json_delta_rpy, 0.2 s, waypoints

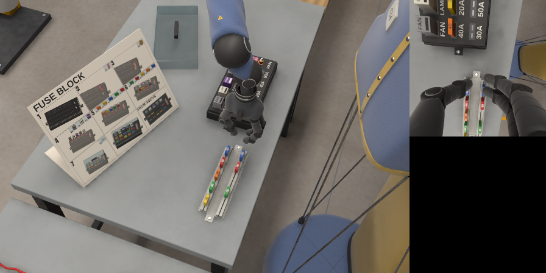R 435 -113 89, 0 0 -100, -97 25 0, 22, tips 0 -23 177, 15 21 178, -15 21 178. Base. Camera 461 738 1251, 6 -58 -81, -99 -10 0

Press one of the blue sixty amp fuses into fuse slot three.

{"arm": {"position": {"x": -4.9, "y": 38.7, "z": -4.5}, "rotation": {"roll": 0.1, "pitch": 0.0, "yaw": 0.4}, "thumb": {"thumb_x": 0.0, "thumb_y": 0.7, "thumb_z": -0.1}, "index": {"index_x": 0.0, "index_y": -0.5, "index_z": 0.0}, "middle": {"middle_x": 0.0, "middle_y": 0.1, "middle_z": 0.0}}}
